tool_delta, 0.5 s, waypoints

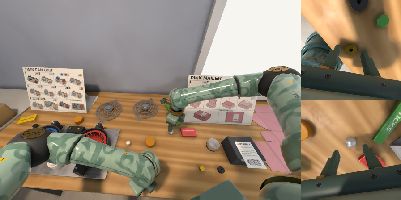R 123 509 344, 0 100 0, 55 0 83, 54. L -18 564 97, 0 100 0, 75 0 66, 48. Base. Camera 1384, 0 67 74, 100 0 0

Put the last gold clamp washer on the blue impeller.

R500500500 L501500508500500500500 B500500500
